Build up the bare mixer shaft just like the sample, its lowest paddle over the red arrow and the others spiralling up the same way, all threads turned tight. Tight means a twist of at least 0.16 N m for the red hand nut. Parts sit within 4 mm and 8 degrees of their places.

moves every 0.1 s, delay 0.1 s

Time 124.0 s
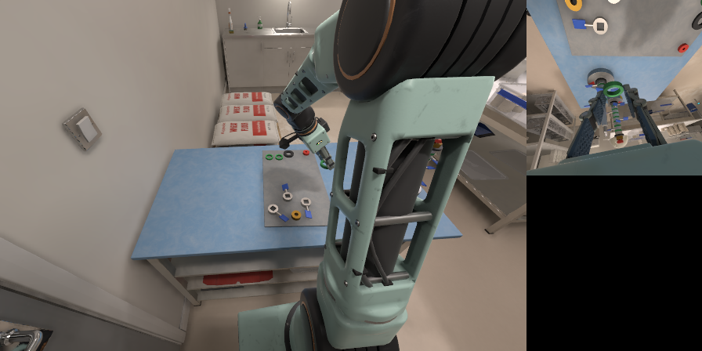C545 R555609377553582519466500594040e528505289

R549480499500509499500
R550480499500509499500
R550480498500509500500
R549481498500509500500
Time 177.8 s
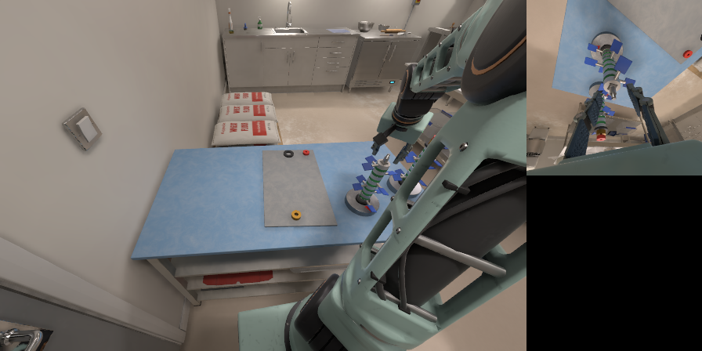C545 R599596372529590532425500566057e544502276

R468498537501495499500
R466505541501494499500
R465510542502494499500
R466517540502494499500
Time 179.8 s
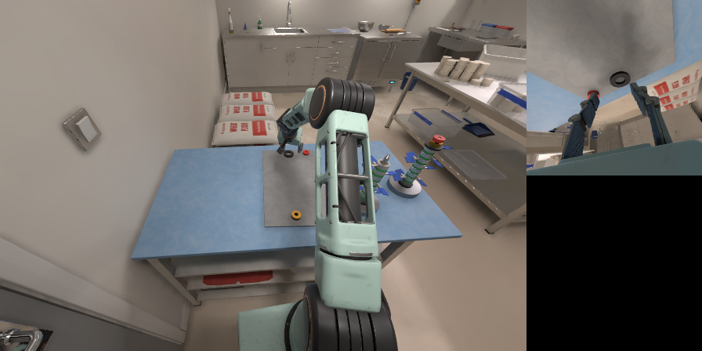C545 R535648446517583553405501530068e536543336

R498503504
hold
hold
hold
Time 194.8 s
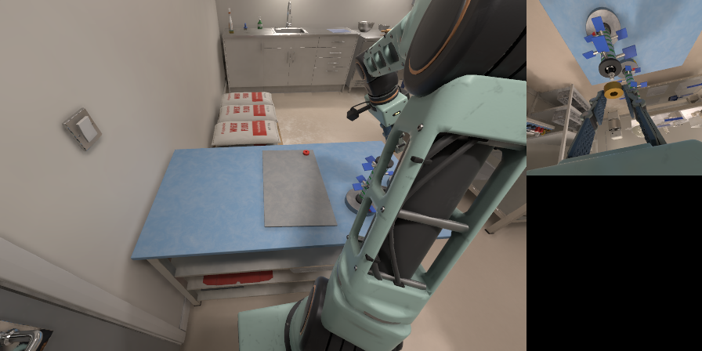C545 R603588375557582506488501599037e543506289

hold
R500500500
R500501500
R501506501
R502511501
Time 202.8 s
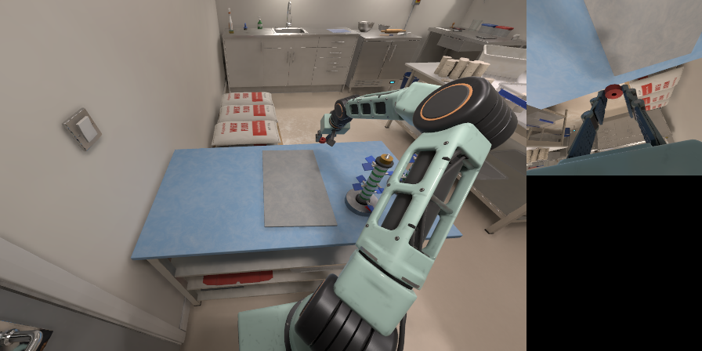C545 R570627438501581558400500502035e576537316

R522471462499496501500
R523473460499495501500
R524476459499495501500
R524478459500495501500e519494455
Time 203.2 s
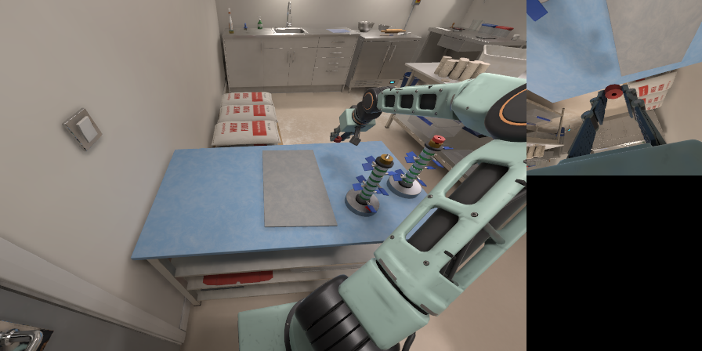C545 R579614421498582557400500496035e585529297

R525478458500495500500e517496454
R525478458500495500500e515498454
R525478458499495501500e513501455
R525478459499495501500e511503457
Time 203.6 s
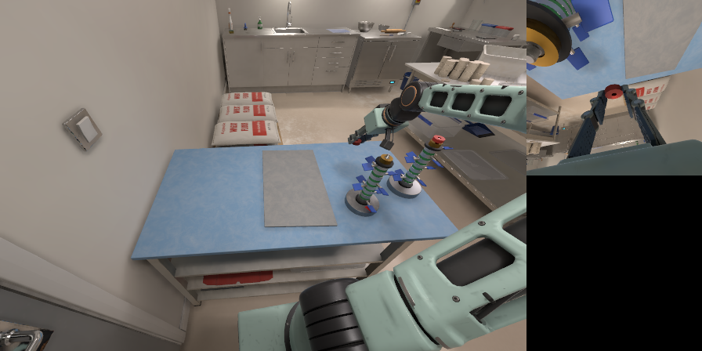C545 R591603400493582557401500488035e591526277

R525478458500495500500e509504457
R524479459500496500500e507505459
R521481463500496501500
R515486474499497501500
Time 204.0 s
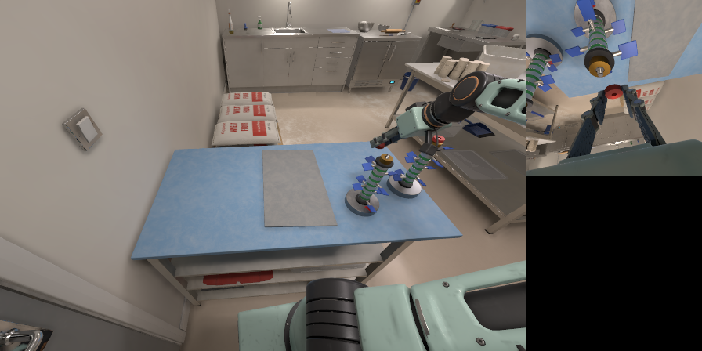C545 R600595384490582557402501482035e595527258

R511491483499498501500
R505496493
R502499498
hold
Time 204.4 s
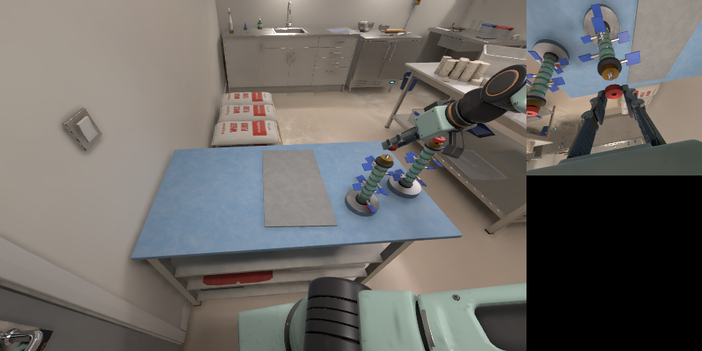C545 R605591376487582556402499479035e596528251

hold
hold
R500502499
R500504497501500499500
R501504496
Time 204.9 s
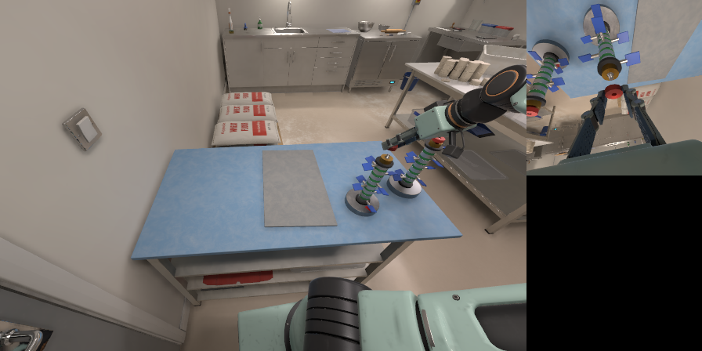C545 R605591376487582556402499479035e596528251

R500504497
R500505498
R500505498
R500505498
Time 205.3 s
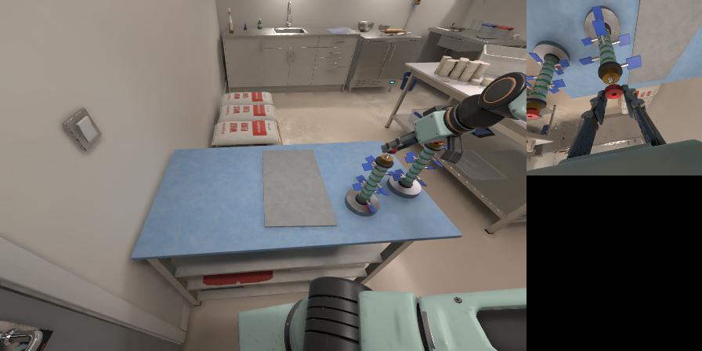C545 R605593375488582556402500479035e596529249

R500506499
R500506500
R500505500
R500504500
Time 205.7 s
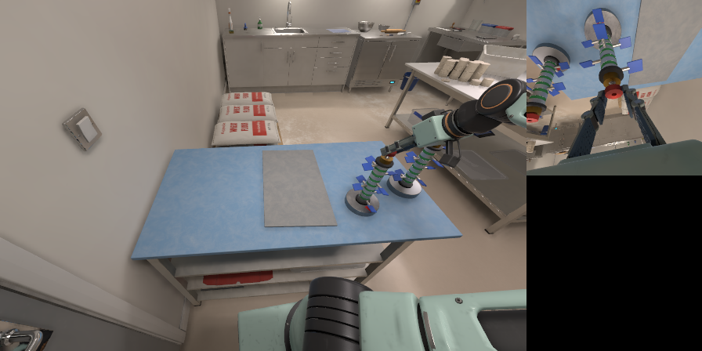C545 R605596374488582556402500479035e596529249

R500505500
R500505501
R500500500
hold
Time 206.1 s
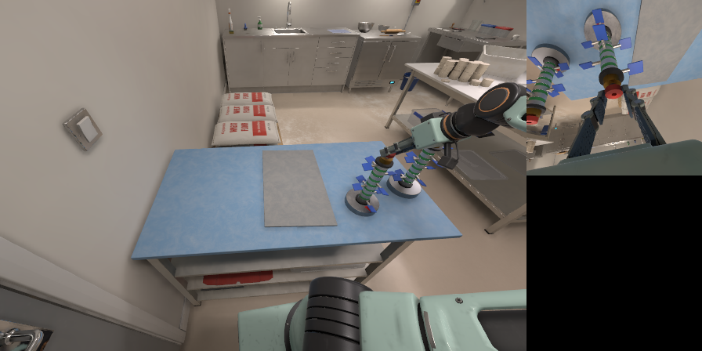C545 R605597374488581557402500479035e597530249

hold
hold
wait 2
R500500501500506500500
R499500501500513500500
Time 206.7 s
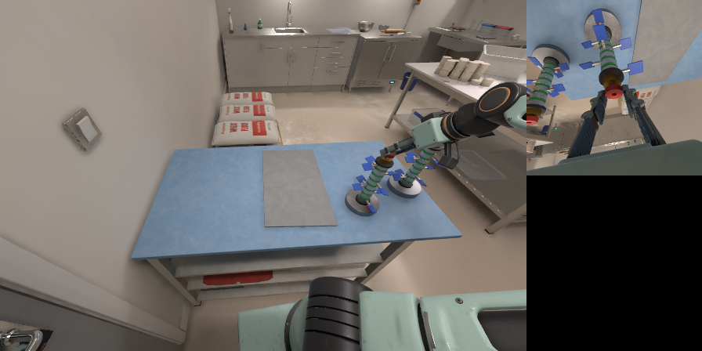C545 R605597374488582556402500479035e596529249

R498500501500524500500
R498501501500533500500
R497501502499538500500e428453530
R496503502498540500500e427463540
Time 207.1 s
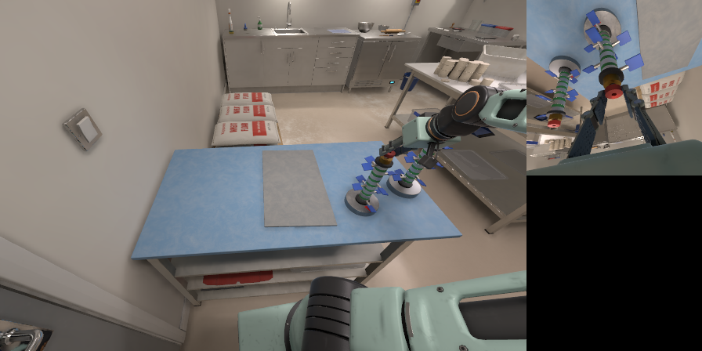C545 R605597374508581558401500513035e579514253

R497503503499537500500e436476541
R497502503500532501500
R497502502500529501500
R497501503500523501500
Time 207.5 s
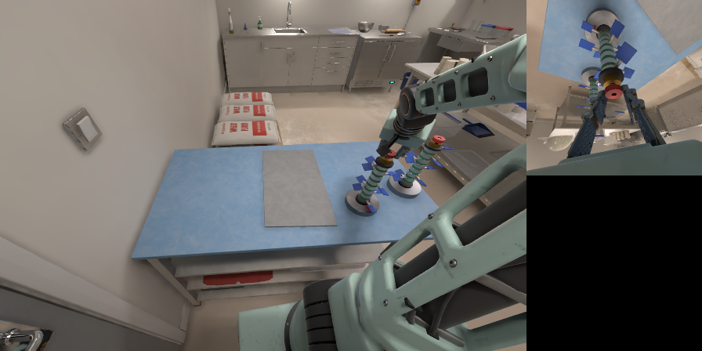C545 R604597374536581546420502559035e552503268

R497501503501515501516
R498501502501508501500
R498501502
hold
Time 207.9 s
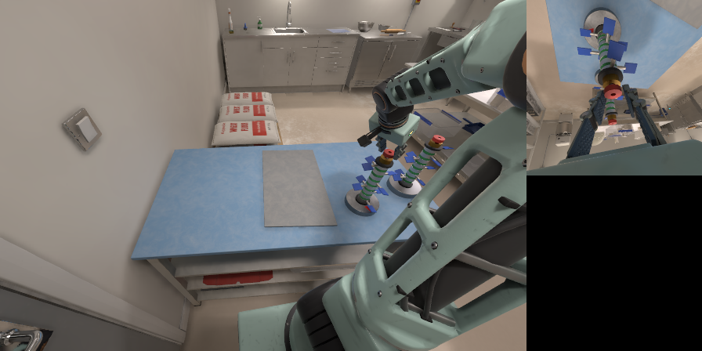C545 R604597375549581533443501582043e551503274

R500500500500498501500
R500499500498494503500
R501497500495489505500e514502493
R504495500492481508500
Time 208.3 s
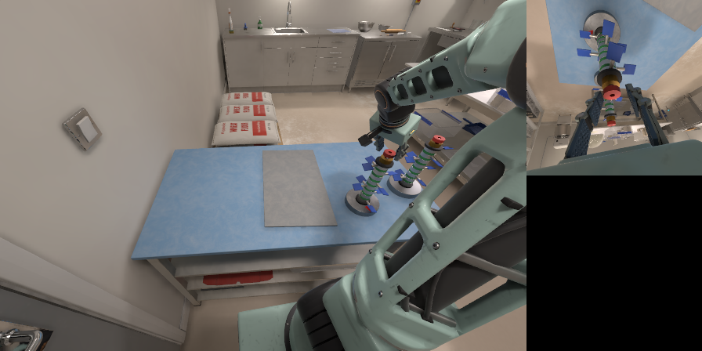C545 R603596375545582534440500580051e552504273

R504493500489473510500
R503493501488466509500e554521490
R502496502489460507500
R503499501491457504500
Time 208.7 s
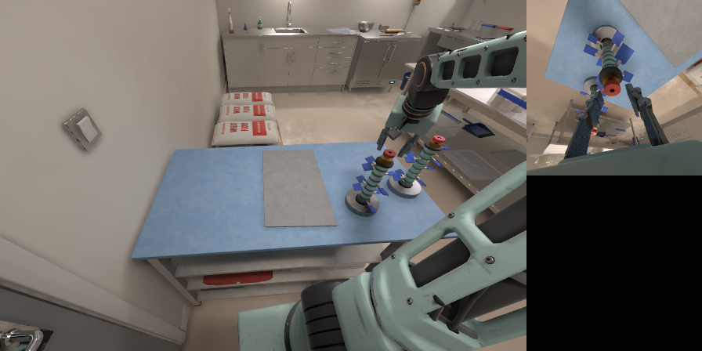C545 R604594375521592533414501551051e568509269

R502500501493455502500
R501501502494456500500e542534511
R501502502494456499500
R501502502494455498500
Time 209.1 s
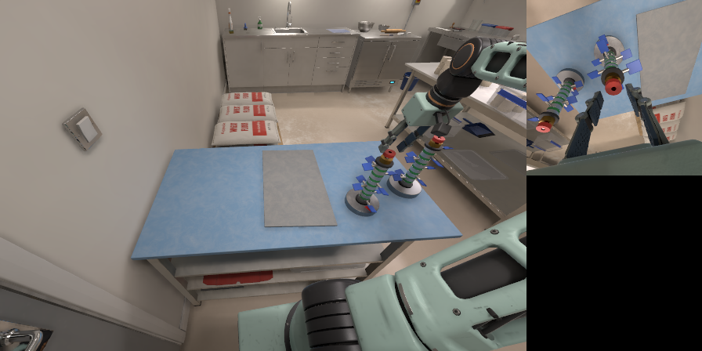C545 R605593376496596528401500486051e589523271

R500501501494455497500
R500501501495456495500
R499501501496456495500e507519526
R499501501497455494500
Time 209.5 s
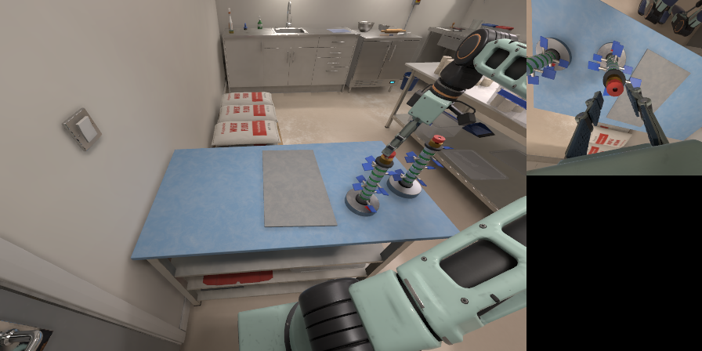C545 R605593376486598513431500427051e597533282

R500502501498456494500
R500501500498455493500
R500501500499456493500e501507510
R500500500501457494500
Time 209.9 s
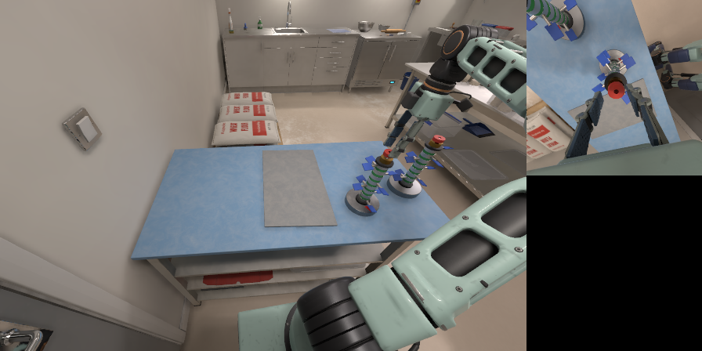C545 R605593376490600500492500400051e598539290

R500501499502459495500
R500500499502468496500
R500500500501479497500
R501500500501489498500
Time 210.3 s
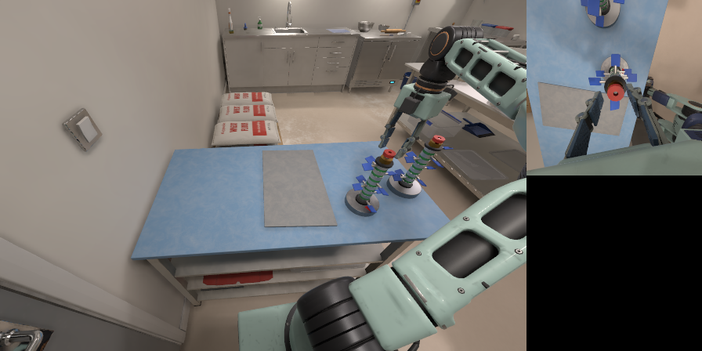C545 R605594376498600499549500413051e599540291

R500500500
R500500499500500500500
hold
hold
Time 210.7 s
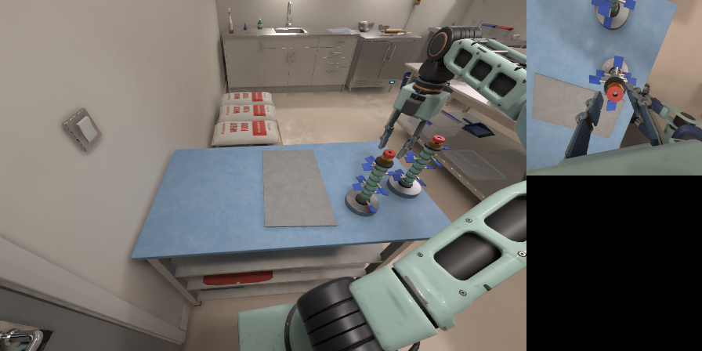C545 R606594376500600500558500418051e599540290

hold
hold
R499500500
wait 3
R500502499e503504500
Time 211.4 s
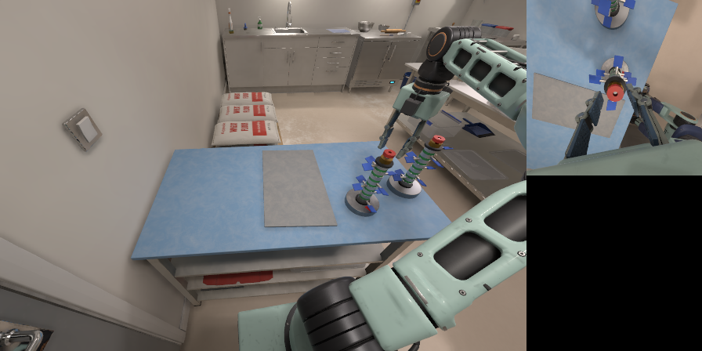C545 R605594376500600500558500418051e599540290

R499505499
R499506499
R499505498500500500477
hold
